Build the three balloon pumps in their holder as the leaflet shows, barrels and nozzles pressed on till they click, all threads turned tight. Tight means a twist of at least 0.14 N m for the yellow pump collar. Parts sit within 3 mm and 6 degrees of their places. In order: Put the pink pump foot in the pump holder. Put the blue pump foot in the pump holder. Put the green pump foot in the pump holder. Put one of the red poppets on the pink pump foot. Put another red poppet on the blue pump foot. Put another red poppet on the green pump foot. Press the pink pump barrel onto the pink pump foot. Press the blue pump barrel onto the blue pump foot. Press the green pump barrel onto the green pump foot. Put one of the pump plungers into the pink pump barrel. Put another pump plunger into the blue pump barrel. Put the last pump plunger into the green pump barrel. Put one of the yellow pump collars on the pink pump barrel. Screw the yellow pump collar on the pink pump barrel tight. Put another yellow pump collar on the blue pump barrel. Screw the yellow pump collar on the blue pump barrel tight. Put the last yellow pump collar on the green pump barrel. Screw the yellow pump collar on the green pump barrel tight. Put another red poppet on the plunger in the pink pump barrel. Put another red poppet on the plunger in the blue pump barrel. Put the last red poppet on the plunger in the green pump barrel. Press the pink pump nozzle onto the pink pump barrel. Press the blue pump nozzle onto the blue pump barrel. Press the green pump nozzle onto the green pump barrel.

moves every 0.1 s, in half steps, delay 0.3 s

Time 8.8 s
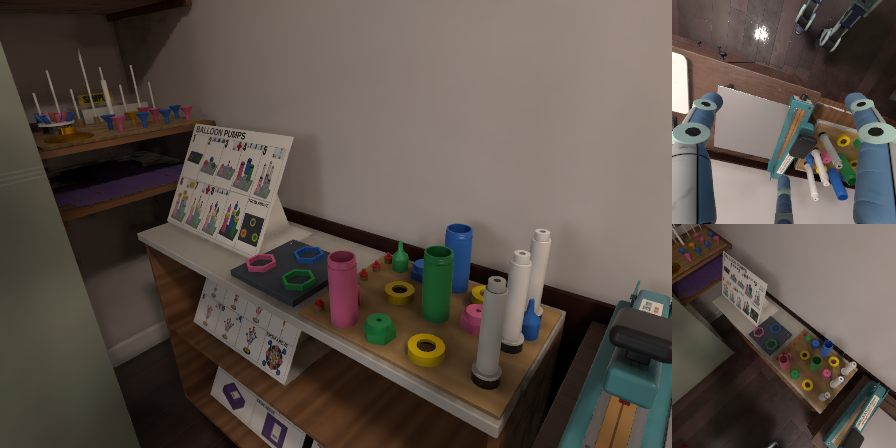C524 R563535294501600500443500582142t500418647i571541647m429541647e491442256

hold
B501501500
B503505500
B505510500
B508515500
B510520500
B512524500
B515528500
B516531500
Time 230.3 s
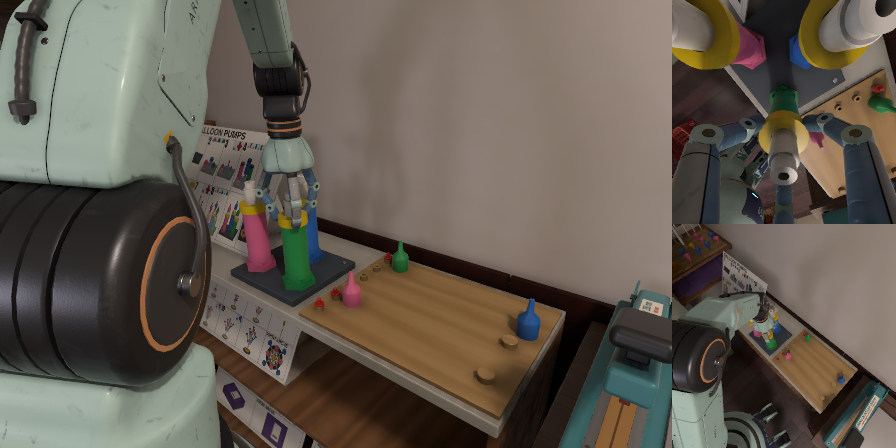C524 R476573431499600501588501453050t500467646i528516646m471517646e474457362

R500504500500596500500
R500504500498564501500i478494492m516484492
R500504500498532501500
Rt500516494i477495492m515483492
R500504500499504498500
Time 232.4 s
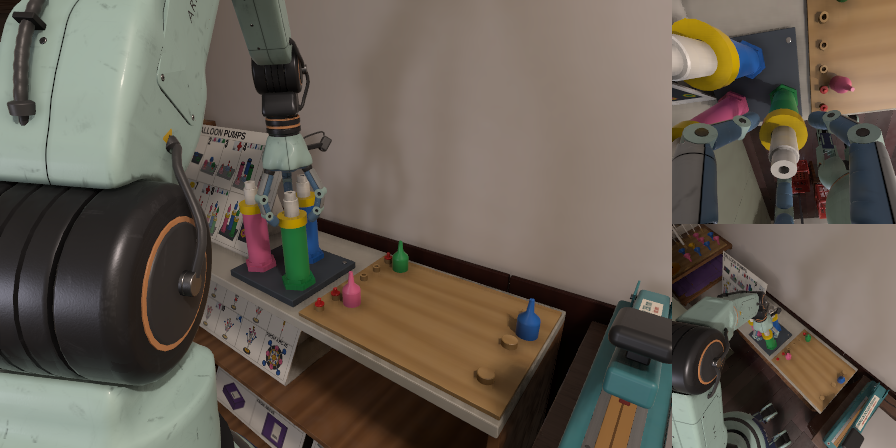C524 R476571431500600501517501401063t500461646i535520646m466520646e474456360

R523468454498486501500t500505500i495498500m505497500
R535502432498480501500t500511500i490495500m510494500
R542530421497476499500t500511500i490494500m510494500
R537558429499480498500t500511500i490494500m510494500
R527578448499484498500t500511500i490494500m510494500
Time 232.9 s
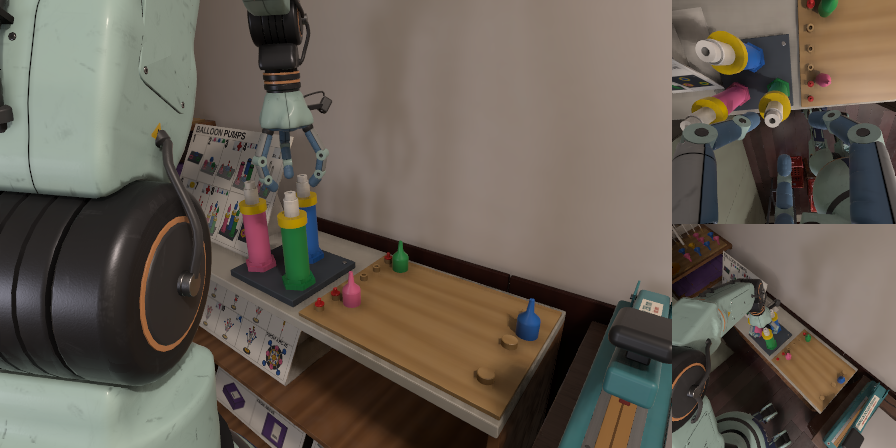C524 R479554425500600502523502403062t500461646i534519646m467520646e473449349

R516596469t500511500i490494500m510494500
R505602488t500502499i496498499m504497499
R499600498500498500500t500513494i483491491m517490491
R500592500t500503499i496498498m504497498
R500572500t500514494i484490491m517490490
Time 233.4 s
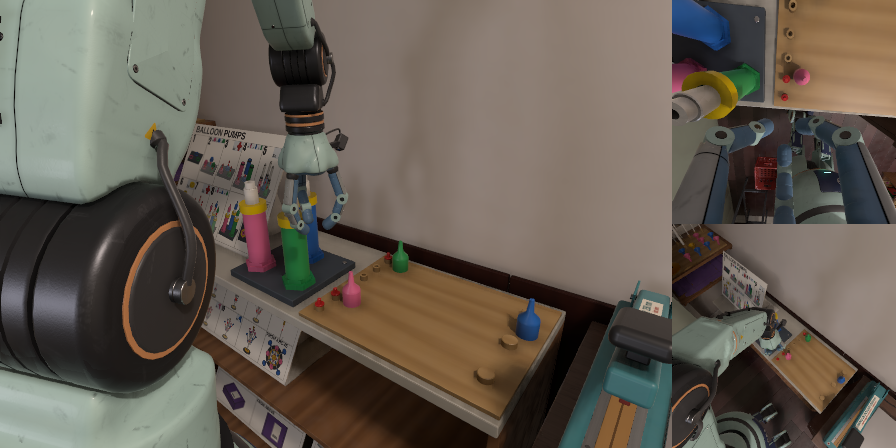C524 R488571409500600501538500408026t500480646i519511647m482511647e477449347

R500550500t500519489i477487483m523487482
R500530500t500498501i502501502m498501502
R500520500t500499501i499501501m501500501
R500512500t500492504i508505505m492505505
R500506500t500499501i500500501m500500501
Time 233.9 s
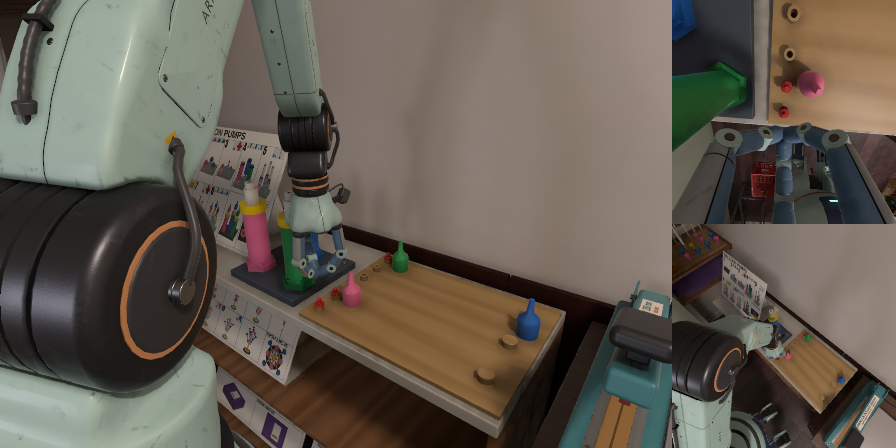C524 R488593409500600500539500408000t500492641i506502640m495502640e481458361

R500502500t500495503i505504504m495504504
Rt500504499i494497498m506498498
Rt500510495i487493492m513493492
Rt500499501i503502501m496502501
Rm492505504
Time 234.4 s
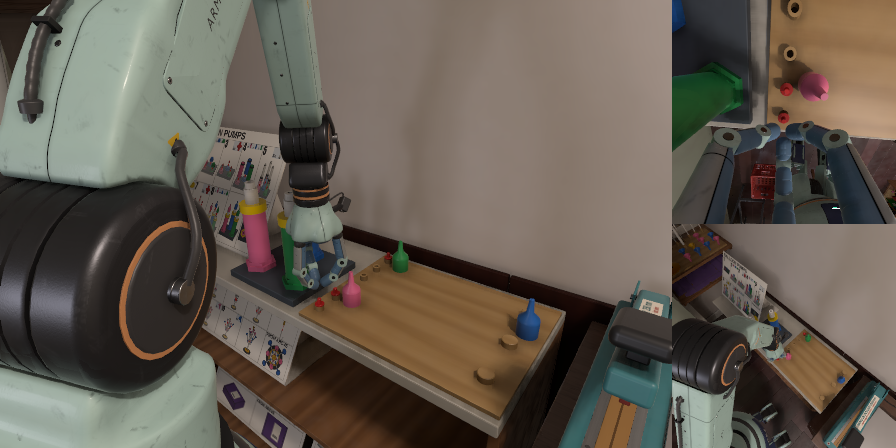C524 R488596409500600501539500408009t500486645i511506645m490505645e482460363

Rm493505504
hold
hold
R497524499500502500500i501500501
R497546499
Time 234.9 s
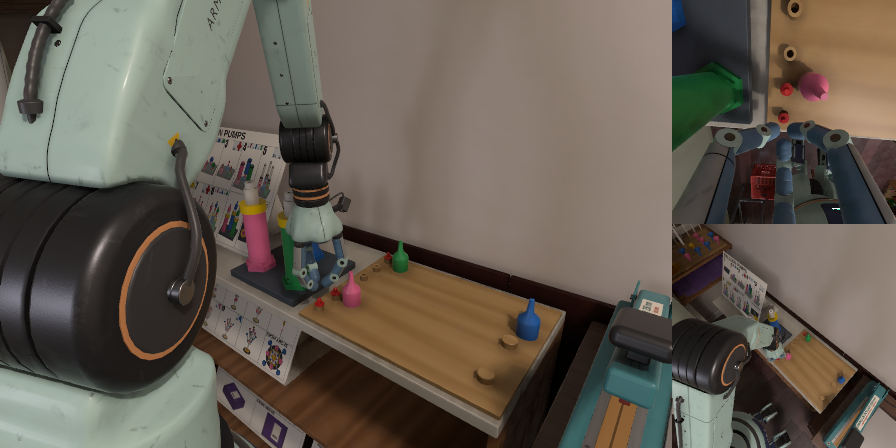C524 R488596409500600501539501408013t500485646i512507646m487507646e482460363

R500542500
R500526500
R500512500
R500506500
hold
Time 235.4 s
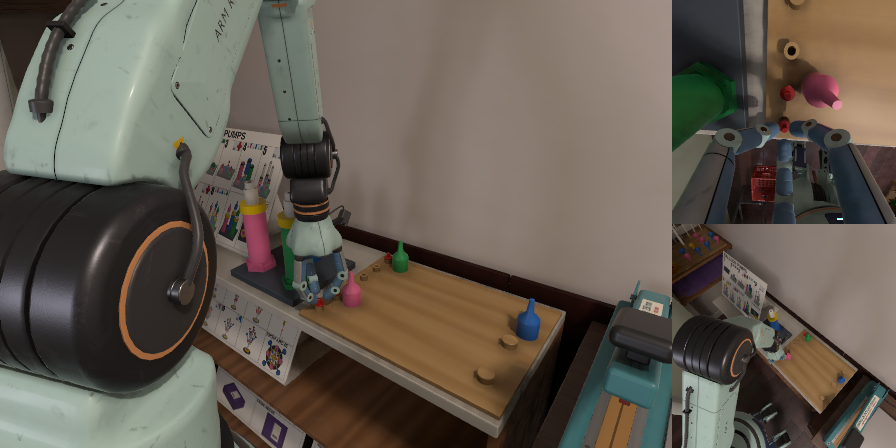C524 R487604409500600500538500408015t500485646i514508647m487508647e483465368

hold
Rt500504500i495498500m504497500
hold
Rt500504500i495497500m505497500
Rt500504501i495497500m505497500
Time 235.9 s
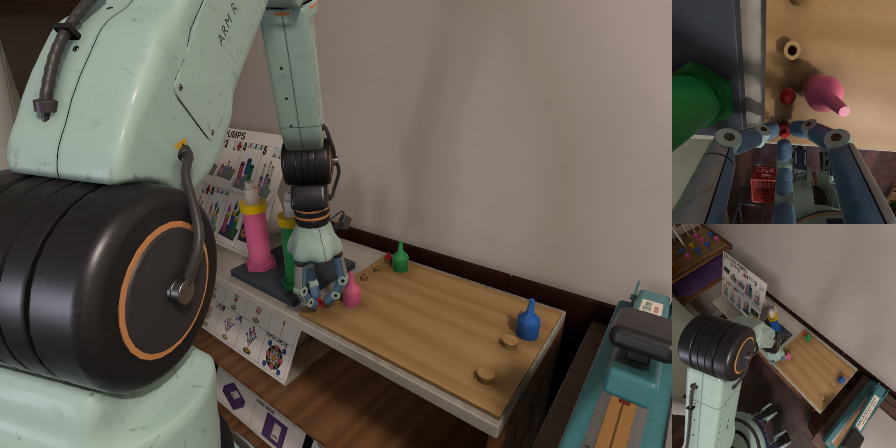C524 R487605409500600501538501408013t500486646i513507647m487507647e483465369

Rt500504500i495497499m505497499
Rt500502499i496498498m504498498
Rt500503497i495497496m505497496
hold
Rm505498497
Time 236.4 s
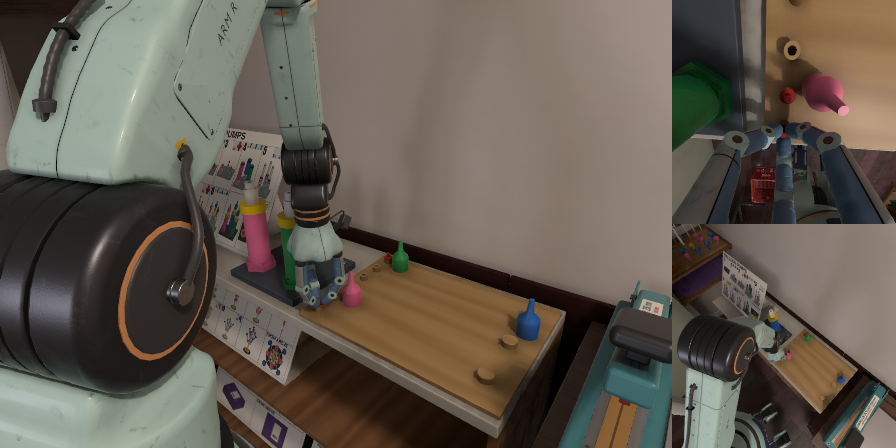C524 R487605409500600501538501408005t500490648i509505648m491505648e483465369

hold
hold
R500486500
R500470500
R500446500
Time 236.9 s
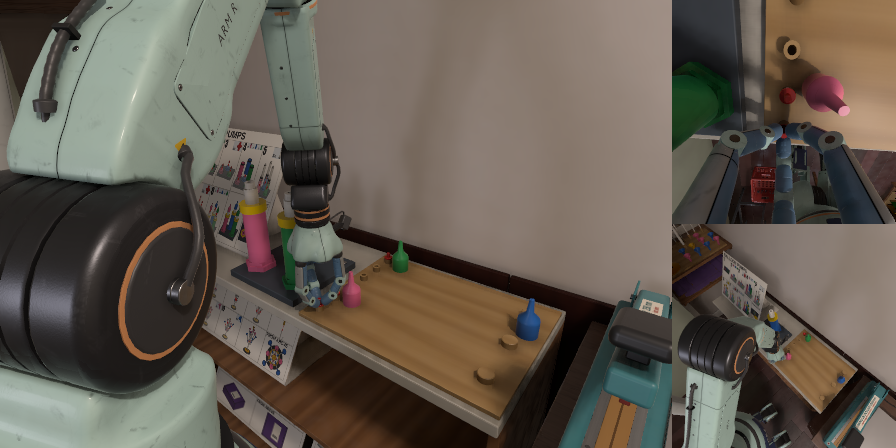C524 R487605409500600501538500408005t500490646i509505647m491505647e483465369

R500424500
R498408501
R496398505500498500500
R491394514500492500500
R483396523498488501500
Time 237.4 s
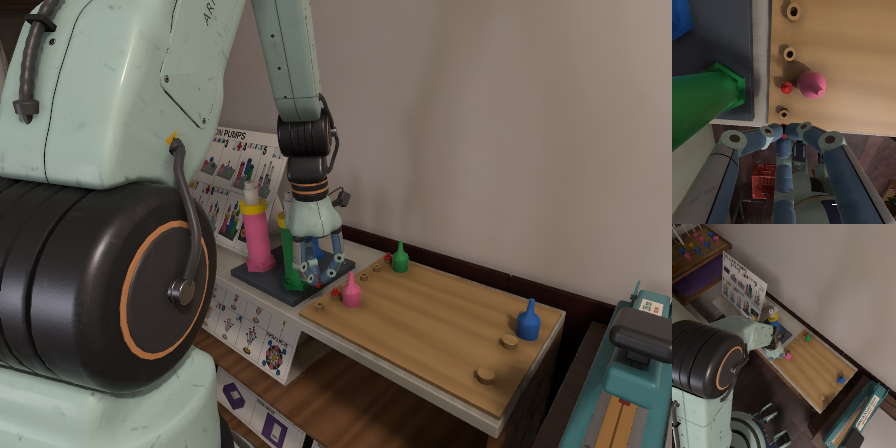C524 R487591409500600501538501408004t500490646i509505647m491505647e481458361

R472404537498482501500
R462414549498474501500
R453426561498468501500
R446438569498466501500
R443452573500464500500
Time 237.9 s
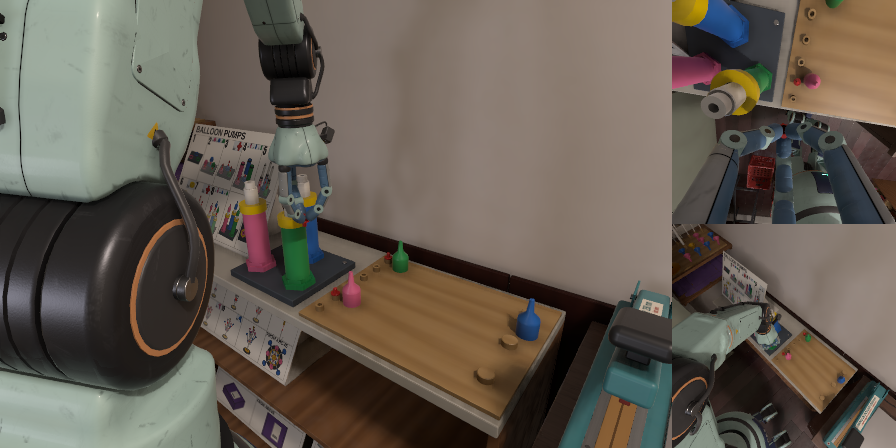C524 R481561417500600501552501414004t500490646i509505647m491505647e474448346

R443464573500462500500
R443470573501462502500
R443478573501462502500
R446490569500464500500
R448502565500466500500
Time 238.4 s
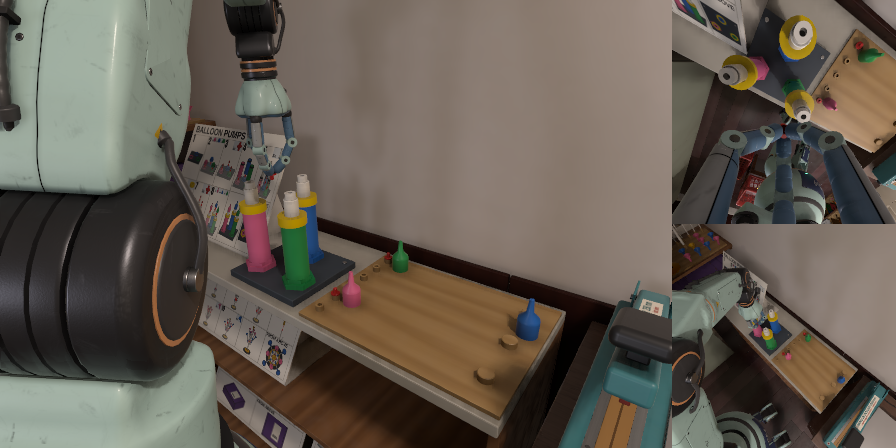C524 R466548436500600500578500437004t500490646i509505647m491505647e469452355

R462518549501474502500
R480530526501486502500
R492528511
R497518504
R500512500
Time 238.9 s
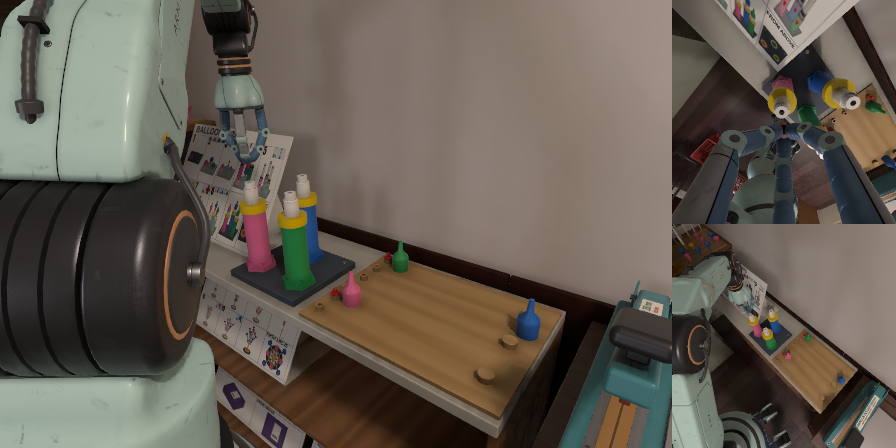C524 R454550451500600500592500460004t500490646i509505647m491505647e463461368

R500508500
hold
hold
hold
hold
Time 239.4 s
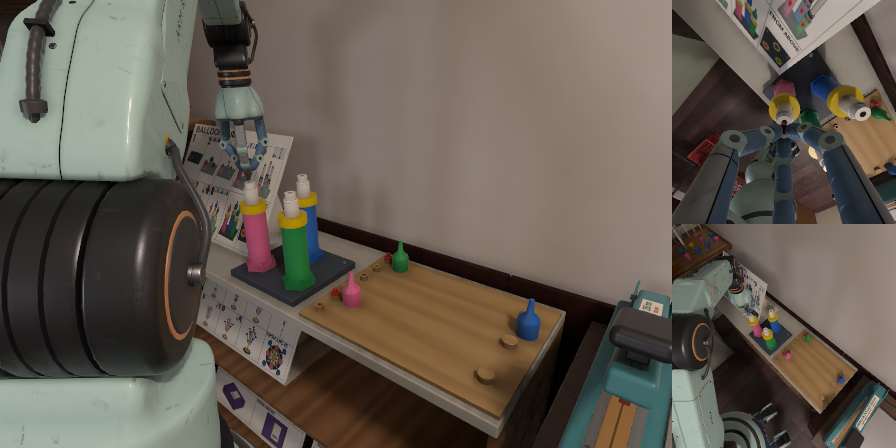C524 R454553451500600500592500460004t500490646i509505647m491505647e463462369

R502500499500498500500
hold
R500500500
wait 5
R500506500500500496500
R500510500498500492500
R500510500
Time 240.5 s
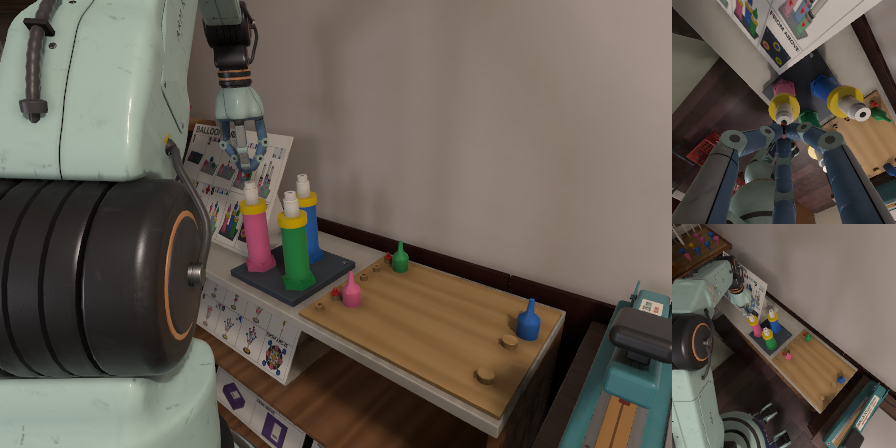C524 R454553451500600500592500461004t500490646i509505647m491505647e463462369

R500508500498500496500t500502499i496498498
R500508500
R500508500
hold
hold
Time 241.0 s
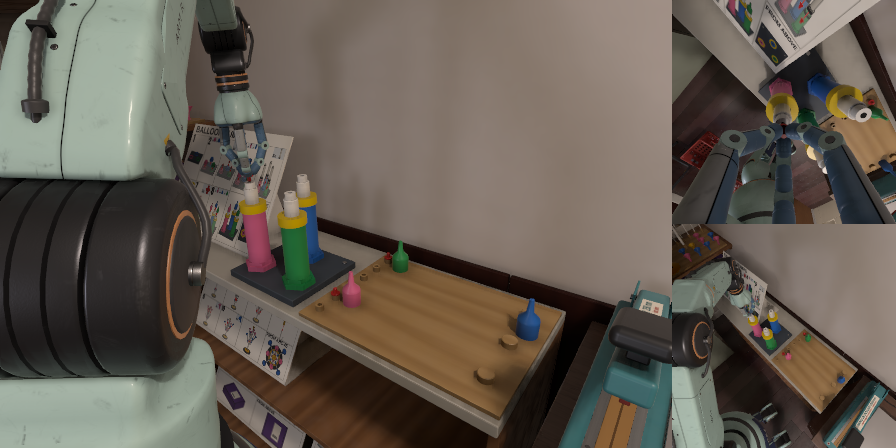C524 R454556451504600499592496461005t500490646i509505647m491505647e462463371

hold
R500504500
R500508500
R500508500
R500506500
hold
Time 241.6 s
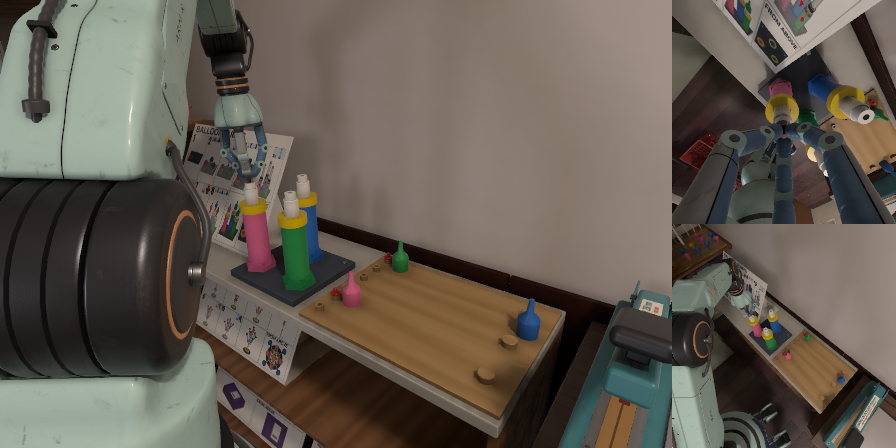C524 R454557451504600499592495461005t500490646i509505647m491505647e462464371

hold
R500500500
hold
Ri497498499m504498498
R500498500t500501500i499499500m501499500
Rt500499500i501501500m499501500
Rt500497500i503502500m497502500
Rt500496500i504502500m496502500
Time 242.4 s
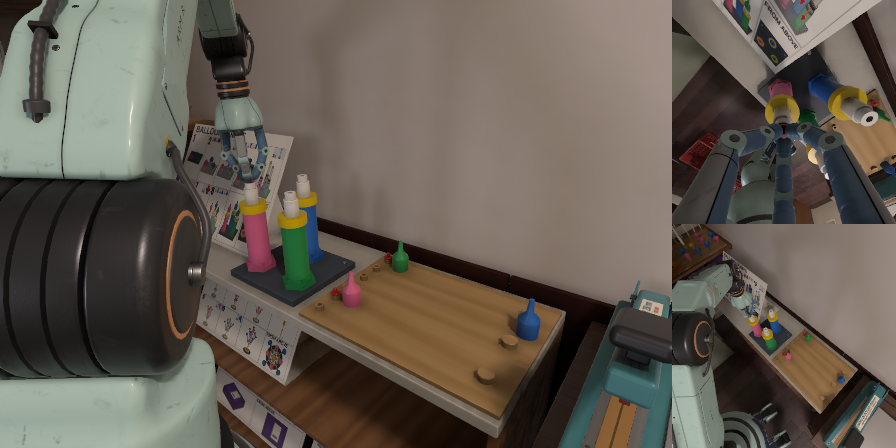C524 R454558451504600499592495461005t500490646i509505647m491505647e462464371

Rt500497500
Ri502501500m497502500
R500496500
R504476498
R510456493
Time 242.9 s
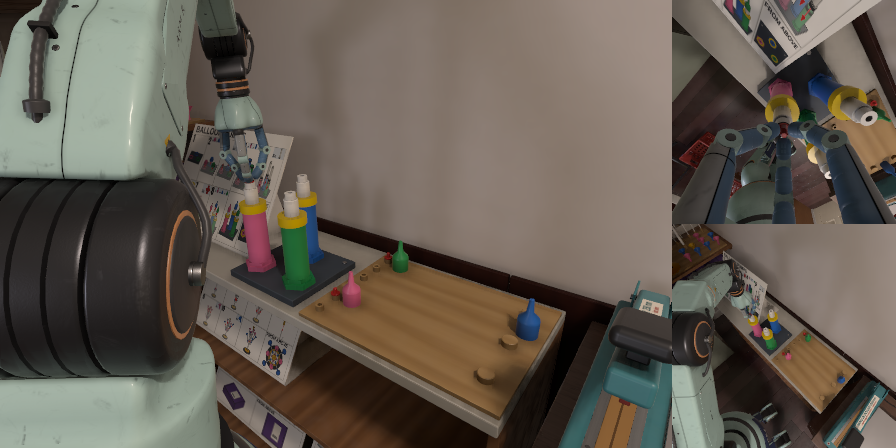C524 R454558451504600499592495461013t500486646i512507647m488507647e462464371

R529454474501502502500
R549462456501504502500
R568480444501504502500m501500500
R576502438499504503500
R577520435499504503500
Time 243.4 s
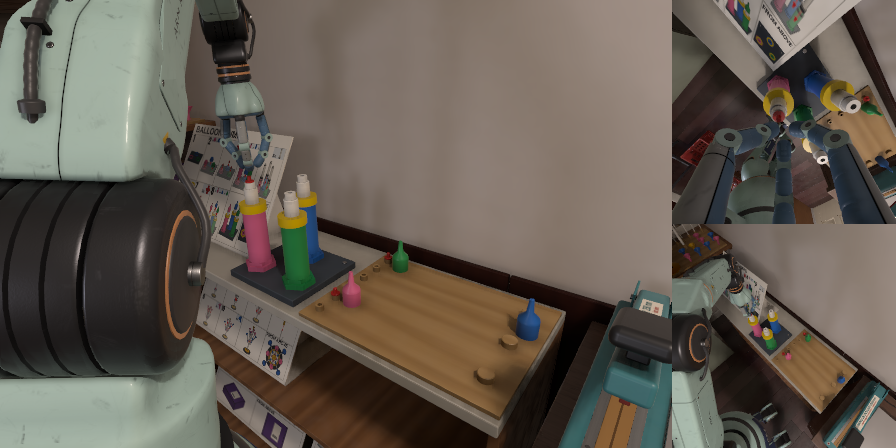C524 R457550448504600499592496460015t500485646i513508647m486508647e464460367

R576528438
R574536439501502502500
R569544442501504502500
R563556447
R556566455500502500500
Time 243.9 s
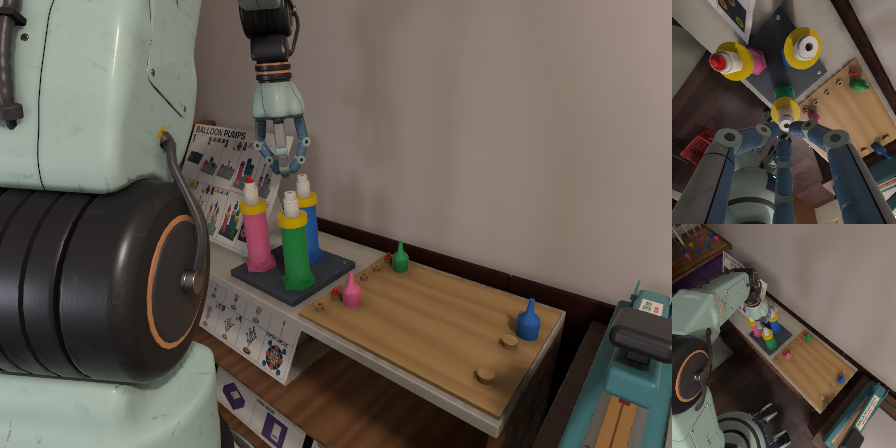C524 R477552432502600500590498457014t500485646i513508647m487508647e472451353

R540574468500502500500
R526576477
R512562489
R504542495
R502526499
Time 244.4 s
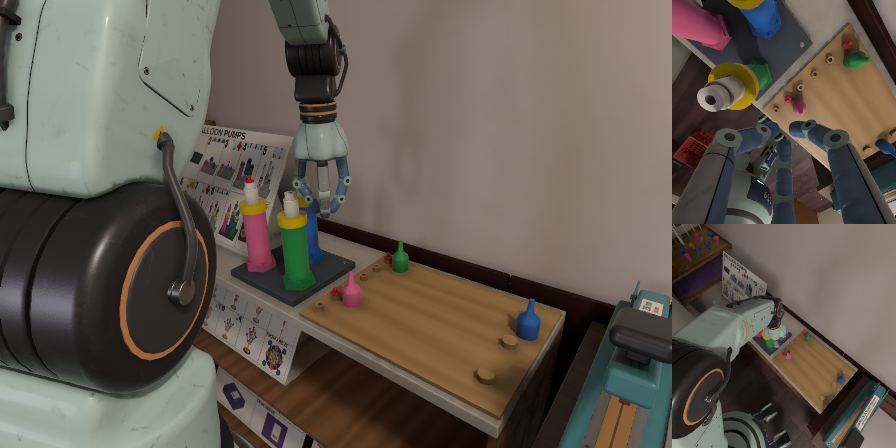C524 R494570418500600501589500455014t500485646i513508647m487508647e480453353

R500518500
R500512500
R500508500
hold
hold
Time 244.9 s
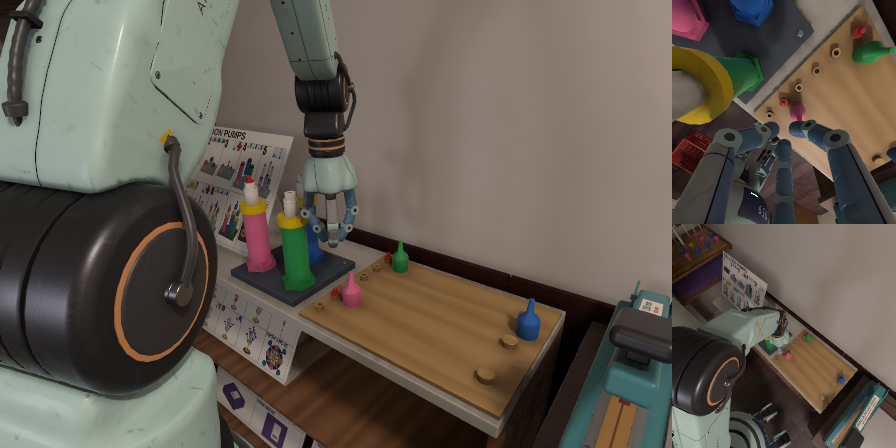C524 R495580417500600501589500455014t500485646i513508647m487508647e482456357

hold
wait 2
R498522501
R497546499
R498560501
R500564500
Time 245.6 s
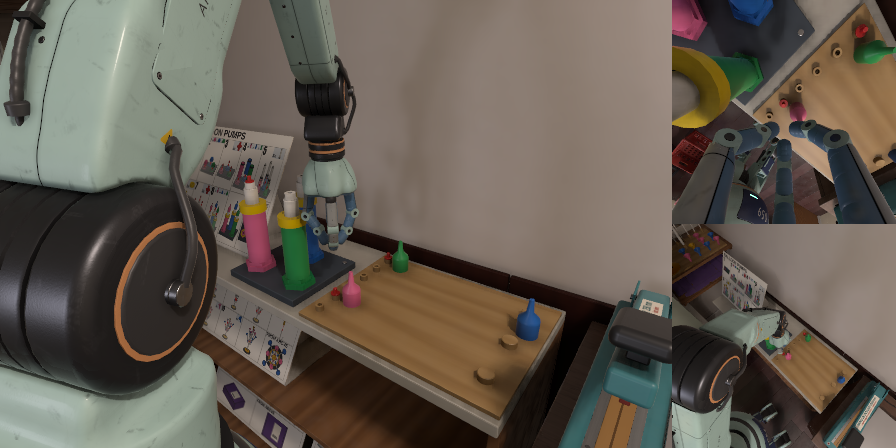C524 R495581417501600501589500455014t500485646i513508647m487508647e482456357

R500566500
R500562500
R500550500
R500534500
R500518500
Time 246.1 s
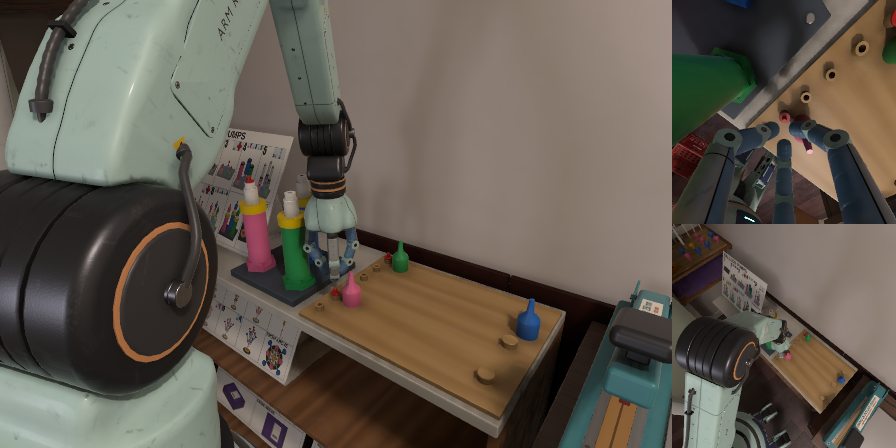C524 R495600417500600500589500455014t500485646i513508647m487508647e485466368

R502510499
R502504499
R500502500
Rt500504501i495497500m505497500
hold
